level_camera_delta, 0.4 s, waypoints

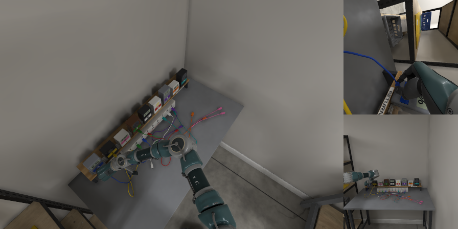R -387 995 268, -57 73 38, -55 1 -84, 1, tips 16 35 125, 17 56 126, 7 45 63, -10 43 56, -22 42 51. Base. Camera 1119, 0 83 55, 100 0 0

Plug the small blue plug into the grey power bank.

R495499505501499499499t504534483i505466481m500500501r500499500l501499500 B500500500
